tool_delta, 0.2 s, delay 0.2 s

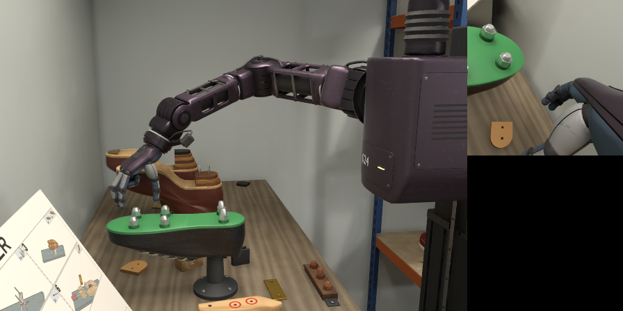R -205 301 911, 1 100 0, -86 1 -52, 65, tips 13 2 105, 19 79 106, 5 80 106, -8 33 55, -18 33 50. Base. Camera 456, 0 22 98, 100 1 0

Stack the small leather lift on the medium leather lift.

R508522567499500518503t500497499i500500500m500499499r500500500l500500500 B500500500
